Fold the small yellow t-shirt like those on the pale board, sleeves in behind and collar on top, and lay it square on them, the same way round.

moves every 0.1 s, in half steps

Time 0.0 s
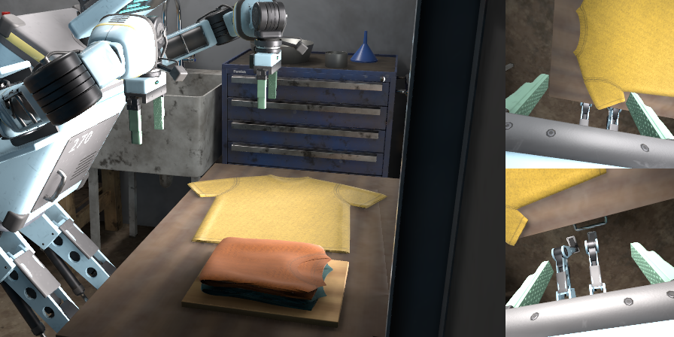C518 R446586574500600501476500403110e424546501 L511583644500600500475500403110e481542714

hold
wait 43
R503502499500498500500 L498502499
R503502497500496500496 L494502498500502500496
R507506494500492500500 L491504496500506500500
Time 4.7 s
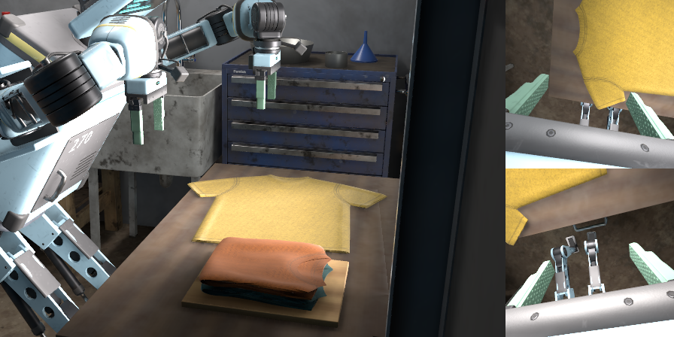C518 R447586573500600501479500402106e425546501 L510584643500600500474500403110e481542714

R512508492500486500494 L487506494500508500490
R517512490500482500500 L484510491500510500500
R521514487500478500493 L479514489500514500483
R523518486500474500500 L473518486500516500500
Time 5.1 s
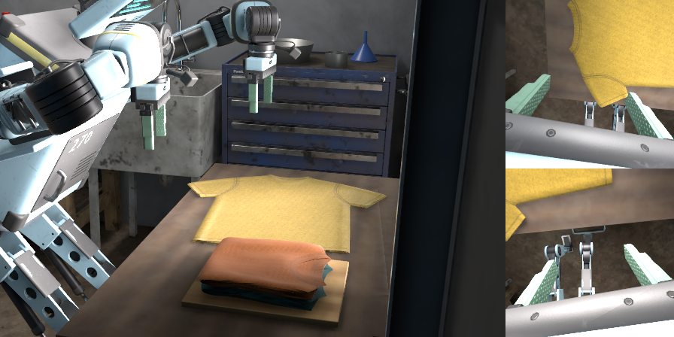C518 R451589571499600501493501400093e425549500 L506586641500600500465500406099e481543714

R527522483500470500492 L470520485500518500479
R529524482500468500500 L467522486500520500500
R532526481498466499492 L465524485500522500492
R529528482498464499500 L466526483500522500500
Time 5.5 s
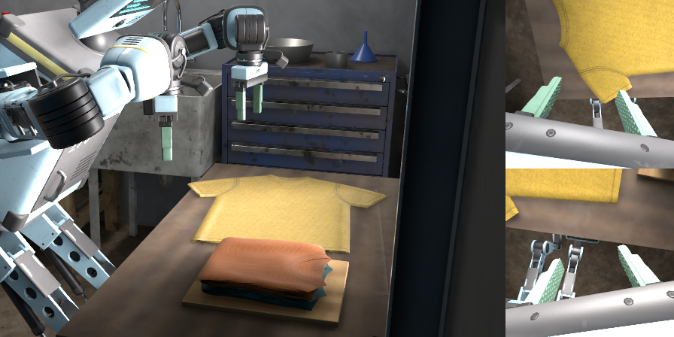C518 R457595567499600500519500402077e426555499 L499591638500600500451500413077e482545713

R529528482500464500493 L468528484500520500494
R528528481501464498500 L470530485499520502500
R527528483501464498494 L470530485499520502493e504504491
R526530485500466500500e499514497 L469530487500520500500e504504491
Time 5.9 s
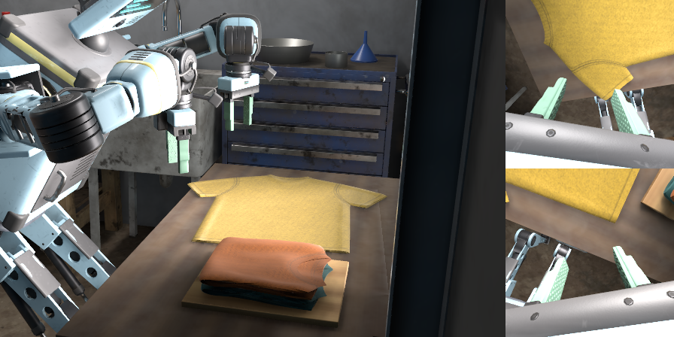C518 R463601563500600501545501411064e426561498 L492598634500600500438500421064e484547712

R524530484498466499495 L469530487500520500495
R523530486498466499500 L473532486500518500500
R523530488500466500495 L475532487500518500495
R521530487500466500500 L474534489500518500500
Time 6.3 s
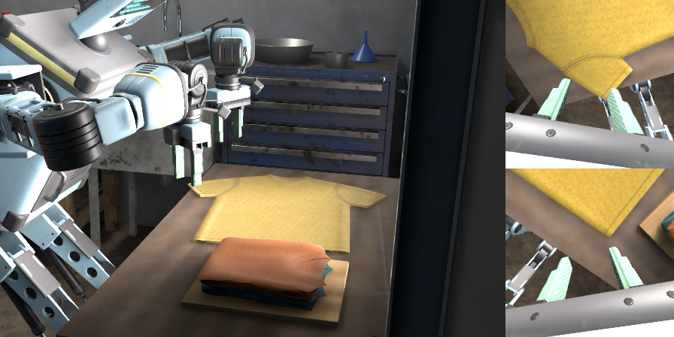C518 R468608560499600500566500425054e426565497 L486605632500600500427500431054e485549709

R518532488500466500496 L474534489500518500496
R517532490501468498500 L474534489500518500500
R515532489501468498497 L479534489500516500497
R513532490500468500500 L481536489500516500500
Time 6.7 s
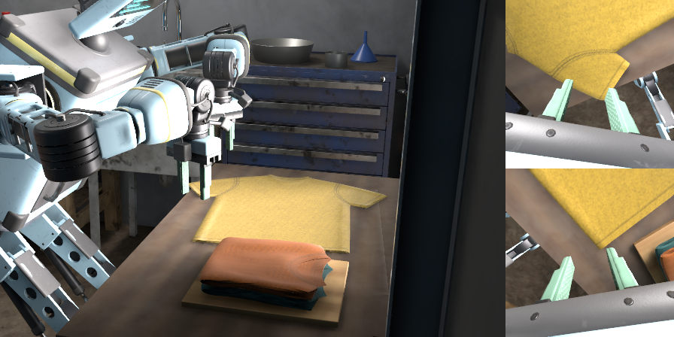C518 R472615558500600500583500445047e426569497 L480613629500600500419500441047e487553706

R515532491500468500497 L480538491500516500497
R514532493500470500500 L479538493500516500500e505510489
R512534492498470499500 L482538492499514502500
R509534493500472500500e498508499 L483536493500514500500
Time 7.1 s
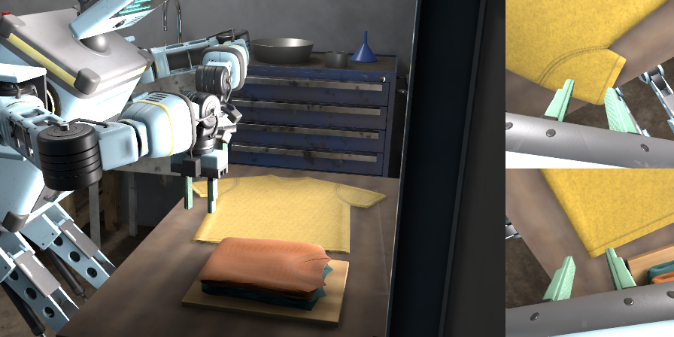C518 R475623556500600500594500465044e426573497 L476621627500600500413500451044e488557704

R509528495500476500497 L488534493500512500497
R506524496500480500500 L489532495500510500500
R503524497500482500500 L491528496500508500500
R503518497501486498500 L493522497500506500500
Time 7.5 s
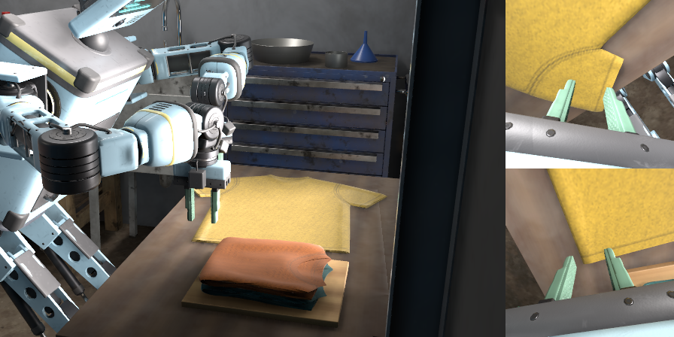C518 R476628555500600500598501480041e426575497 L474628626500600500409500458041e489560701

R503512497501490498500 L494516498500504500500
R501508498500492500500 L496510498500504500500
R500506500 L498506499
L500504500
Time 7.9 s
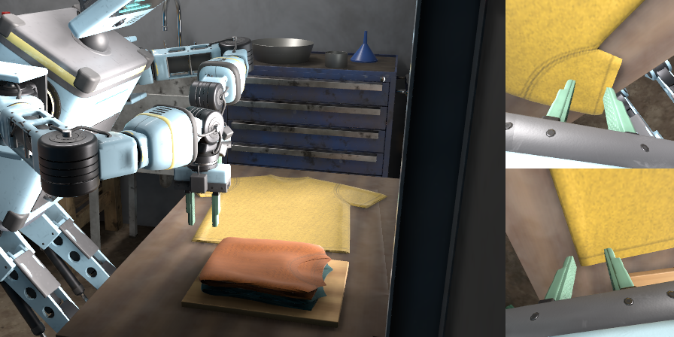C518 R476630555500600500599500485041e425576497 L473630626500600500408500460041e490562700

hold
R500500500
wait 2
R500504500 L500504500
R500508500 L499506502
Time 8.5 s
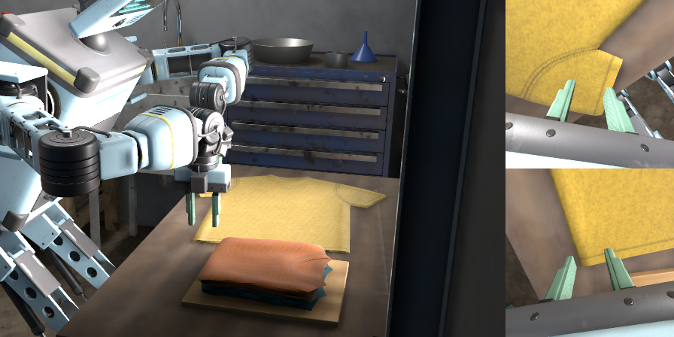C518 R476630555500600500599500485041e425576497 L473630626500600500408500460041e490562700

R500510500 L500508500
R500508500 L500508500
R500508500 L500508500
R500508500 L500508500
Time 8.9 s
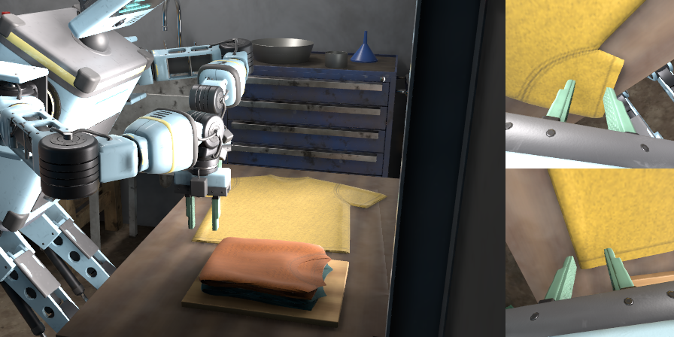C518 R476632555500600500599500485041e425577497 L473632626500600500408500460041e490563700

R502508501 L500510500
R502508501 L500510500
R500508500498498499500 L500508500
R500508500 L498508499
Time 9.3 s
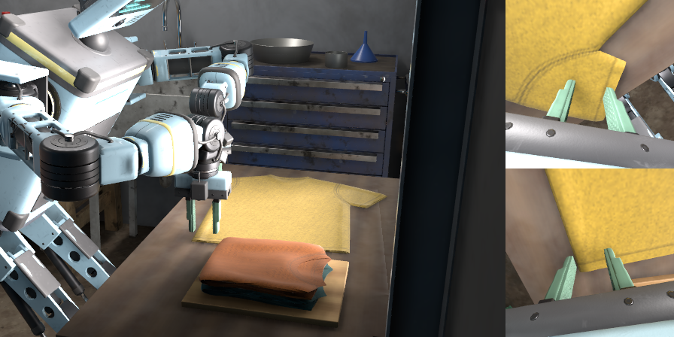C518 R477634555500600500599500485041e426578497 L473634626500600500408500460041e490564700

R500510500 L498508499
R500510500 L500508500
R500508500 L500508500
R500508500 L500508500
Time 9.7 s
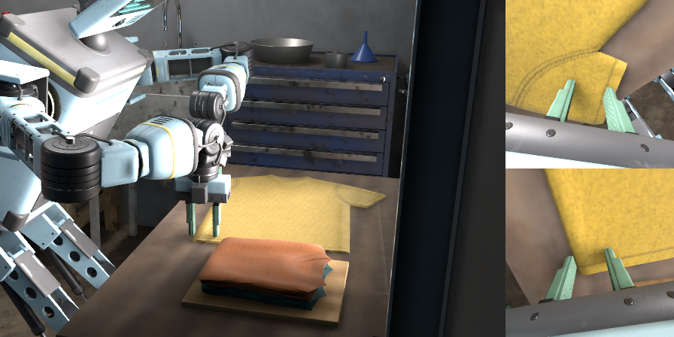C518 R477636555500600500599500485041e426579497 L473636626500600500408500460041e490566700

R500508500 L500508500
R500508500 L500510500500500500497
R500500500500500500497 L500500500
R500498500500500500496
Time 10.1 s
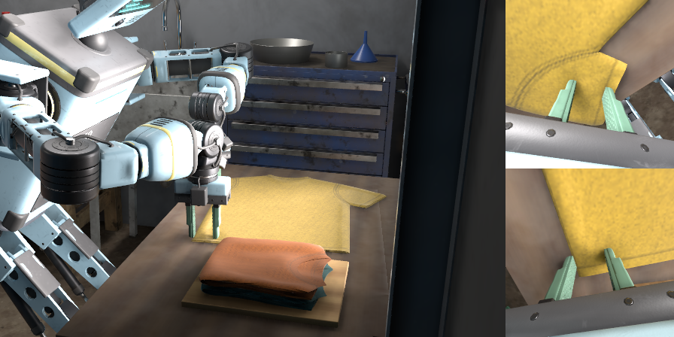C518 R477637555500600499599499485039e425579497 L473636626500600500408500460038e490566700

hold
hold
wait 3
R500502500 L500502500
R500506500 L502504501
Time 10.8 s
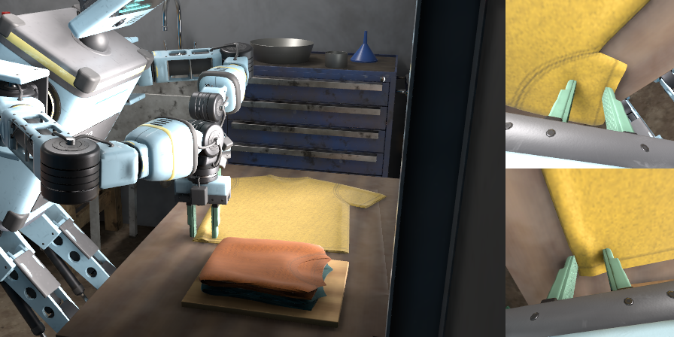C518 R477637555501600499599499485037e425579497 L473636626500600500408500460038e490566700

R500508500
L500506500
hold
R500508500501500503495 L502506501500500500494
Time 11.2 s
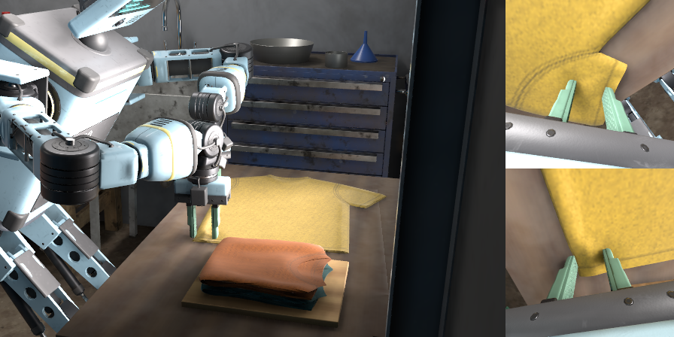C518 R477637555501600499599499485037e425580497 L473637626500600500408500460037e490566700

hold
R501506498499500502496 L504504502500500500497
R503506499 L504506502
R503508499502500501497 L504506502500500500496
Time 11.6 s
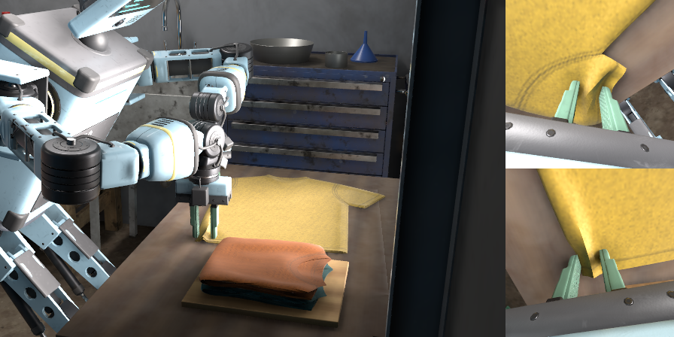C518 R477637555501600500599499485026e426580497 L473637626500600500408500460026e490566700

R503506499 L506506502
R503506499499500502495 L506506502500500500496
R504508500 L506506502
R504506500499500502497 L506506502500500500496
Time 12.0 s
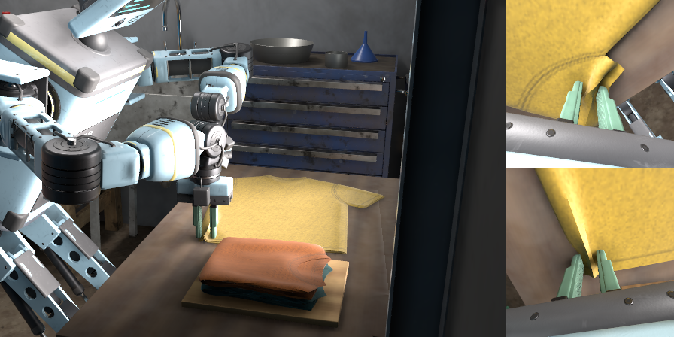C518 R478637555500600500599499485018e426580498 L474637626500600499408500460018e490566701

L506506502
R503508499500500500496 L506506502502500501496
R505506498 L506506502
R505506498502500501496 L506506502501500498497
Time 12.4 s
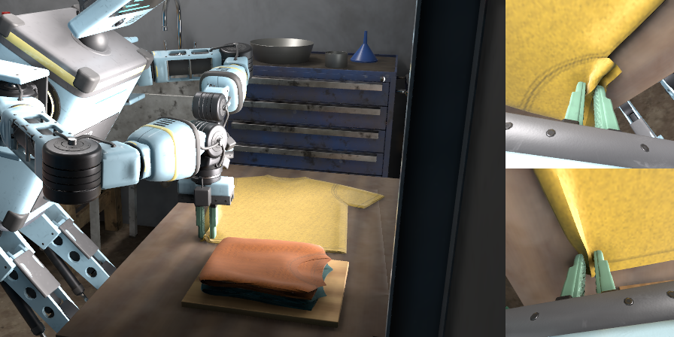C518 R479637554501600500599499486010e426580498 L475637626500600500408500460011e490566701

hold
R503506499499500502497 L506506502500500500497
R504508500
R504506500500500500497 L506506502500500500497
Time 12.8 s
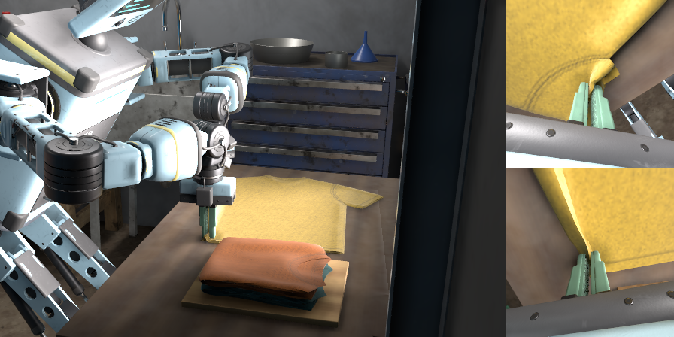C518 R479637555500600500599500486004e427580498 L475637627500600499408500460004e490566702

R505506498 L506506502
L506506502
R505506498 L506506502
R505508498 L506506502
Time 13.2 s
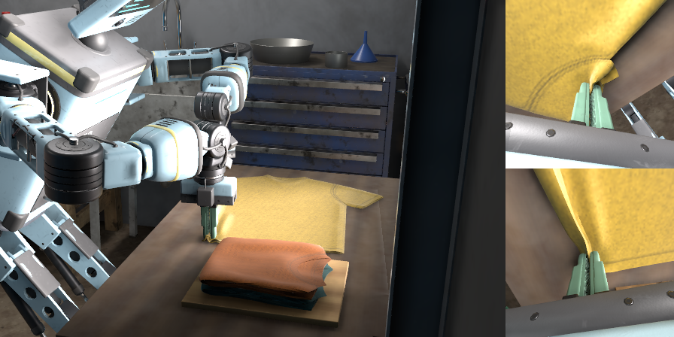C518 R480637554500600500599500486004e427580498 L476637627500600499408500460004e490566702

hold
R503506499
hold
L503508503
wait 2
L502506501502500501500
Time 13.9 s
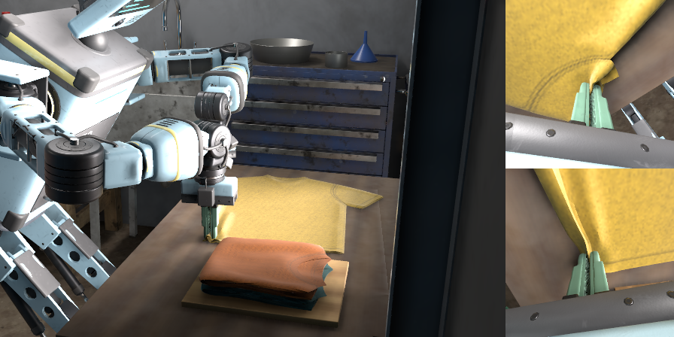C518 R480637554500600500599500486004e427580498 L476637627500600499408500460004e490567702

L502504501502502501500
R503504499499500502500 L504500502502504501500
R503502499500500504500 L504496502501504503500
R501500498500502504500 L502490501501506503500
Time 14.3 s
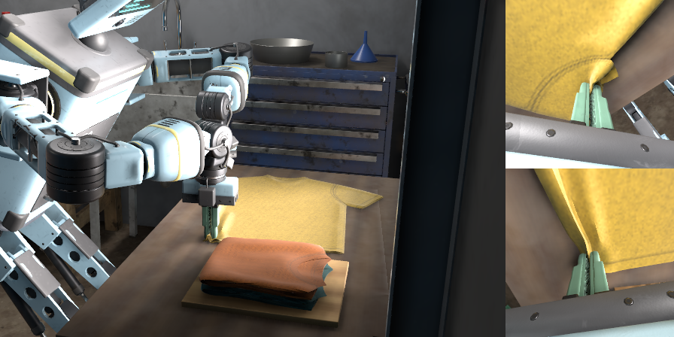C518 R480637554499600500599501486004e428580499 L477636627499600500407499462004e490566702

R501498498500502504500 L503484499501508503500
R503496499500500504500 L505480498500512504500
R504494500502500505500 L507478499500514504500
R504492500501500507500 L512474498500514504500
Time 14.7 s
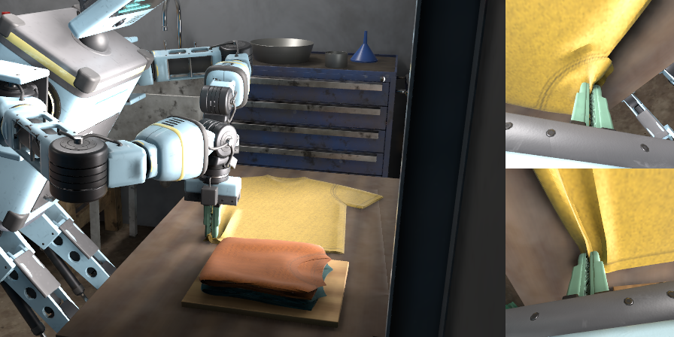C518 R481636554495600501599505485004e428579499 L478632627496600500405497470004e490565703

R504490500501500509500 L516474498500514504500
R505490498501500509500 L521472496499516506500
R507492499501500509500 L524472495499518506500
R507492499501500509500 L527474494499518506500
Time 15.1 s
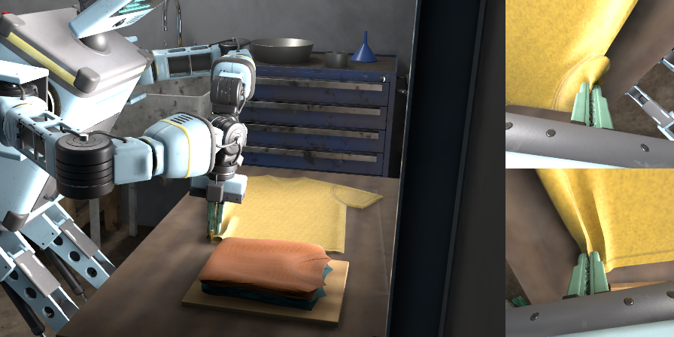C518 R482634554489599502598511486004e431579501 L482626626492600501402492482004e489563703

R510492498502500510500 L531476494499518506500
R510492498502500510500 L535478495499518506500
R512492498501500509500 L537482494499518506500e501492494
R512494498501500509500 L538484492499518506500
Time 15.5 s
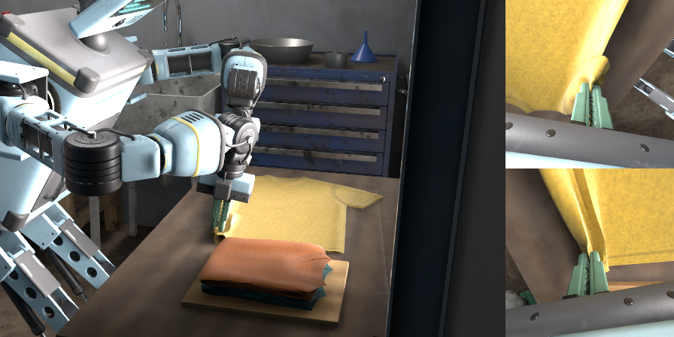C518 R484632554482598503597518486004e434578504 L489621625487599502401487495004e489562701

R512494498502500510500 L538486492498518506500
R512496497501500507500 L540490493498518506500
R512496497501500509500 L542494494499518506500
R514498497502500510500 L542498494499518506500
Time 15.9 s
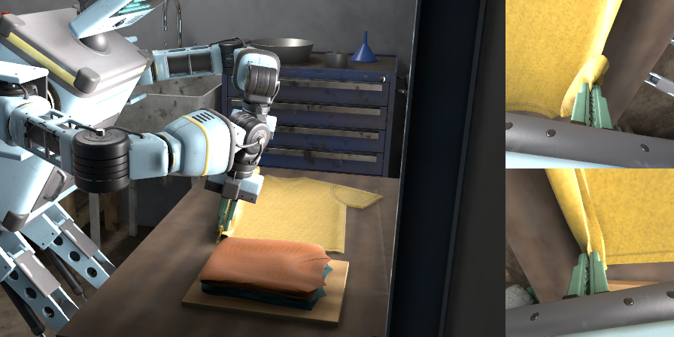C518 R487631553475597504596525486004e437578507 L498618624483598503402482509004e490562698

R514498497501500509500 L543500492498518506500
R512500498501500509500 L543504492498518506500
R512500498501500509500 L540508493498518506500
R512502498501500509500 L537512494497518507500e501508477
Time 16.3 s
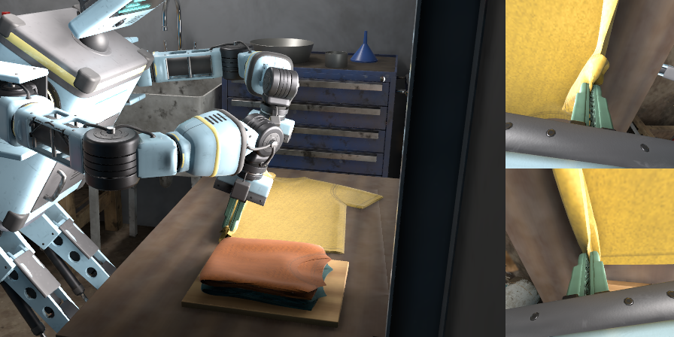C518 R490631553468595505594532486004e441578511 L507619622478598503405478523004e491565692

R512504498501500509500e514498517 L537514494497518507500e499506471
R510504498502500510500 L535516495498518506500
R510504498502500510500 L533518494496518505500
R508510497501500509500 L528524495495518507500
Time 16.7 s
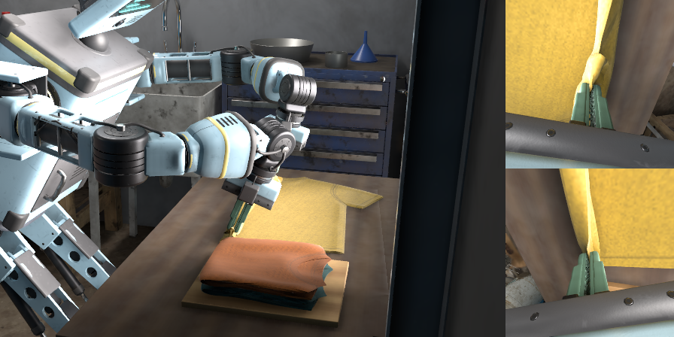C518 R492632552462592506591539487004e444578515 L515623621473596504411474537004e491567686

R508506497501500509500e511492515 L526522496495516507500
R505506498501500509500 L520526498498516506500
R504506500501500507500 L516526498498516506500
R503508499501500507500e511498515 L512524498496514505500
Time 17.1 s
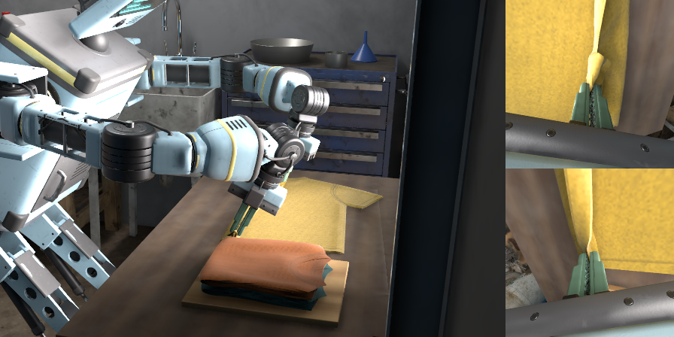C518 R493633552456590507589544487004e446578519 L520628620469595505417471548004e491572680

R503508499501500507500 L510522498496512505500
R503506499500500504500 L506518501498510504500
R500508500500500504500 L502518501498510504500
R500504500500500504500 L503514499497508501500
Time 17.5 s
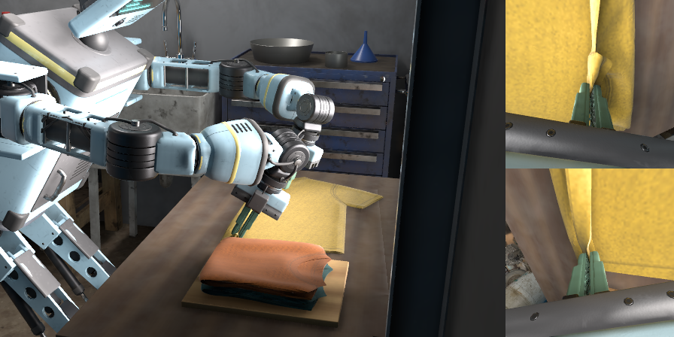C518 R494634552453588508587548487004e448578521 L521633620466594505423469555004e490574677

R500504500500500504500 L503510499499506502500
L500506500499504502500
L500504500
hold
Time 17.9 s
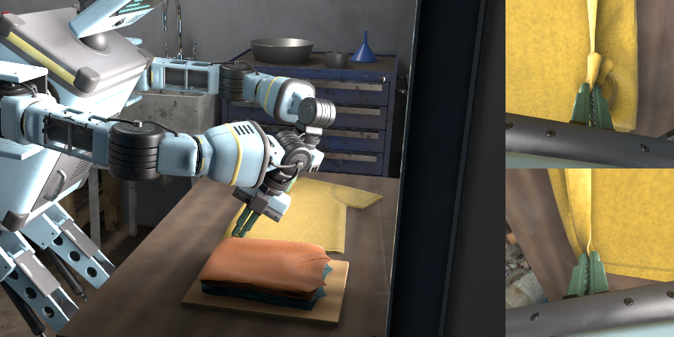C518 R494635552451587508586550487004e449578522 L522634620466594505425469558004e490575676

L500502500
hold
hold
L500498500
Re502492501 L500496500499500502500
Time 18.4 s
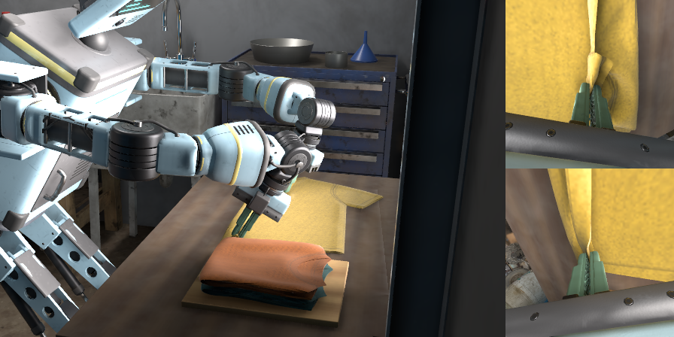C518 R494635552451587508586550487004e449578522 L522634620466594505425469558004e490576676

L499494502
R500498500501500503500e505490504 L497492501501502503500
R503498499e504492506 L496488500500502504500
L491488501500500504500
